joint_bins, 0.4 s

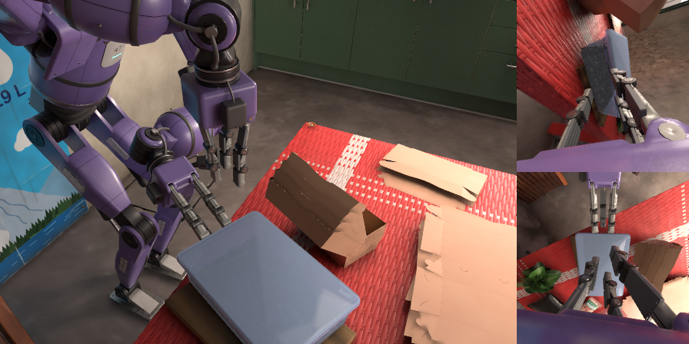R joints -9 138 35 94 126 -73 62, 574 -308 1016, 0 0 -100, 58 81 0, 16. L joints 68 7 -70 102 -31 -78 -21, 513 -281 815, 86 -38 -34, 31 -14 94, 40. Torso joints 360. Camera 880 -789 1459, -35 70 -62, 89 45 0

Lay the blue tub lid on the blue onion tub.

128 128 128 128 128 128 128 32 126 129 127 132 126 126 127 80 128
